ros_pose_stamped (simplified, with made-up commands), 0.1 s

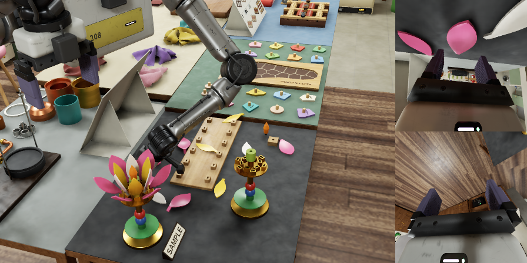R 468 -388 650, 0 0 -100, 0 100 0, 94. L 118 4 48, -48 -18 -86, 34 -94 0, 66. Base. Camera 1073 -701 975, -58 60 -55, 74 68 -5
right_pose: {position: {x: 0.4684, y: -0.3879, z: 0.6500}, orientation: {x: 0.000, y: 1.000, z: 0.000, w: 0.000}}
right_gripper: {position: 0.0940}
left_pose: {position: {x: 0.1178, y: 0.0038, z: 0.0483}, orientation: {x: 0.950, y: 0.168, z: -0.259, w: 0.048}}
left_gripper: {position: 0.0655}
base: {forward: 0.0000, left: 0.0000, turn_left: 0.000}

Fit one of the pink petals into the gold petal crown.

right_pose: {position: {x: 0.4684, y: -0.3878, z: 0.6499}, orientation: {x: 0.000, y: 1.000, z: 0.000, w: 0.000}}
left_pose: {position: {x: 0.1179, y: 0.0060, z: 0.0450}, orientation: {x: 0.950, y: 0.169, z: -0.259, w: 0.048}}
base: {forward: -0.0001, left: -0.0002, turn_left: 0.000}
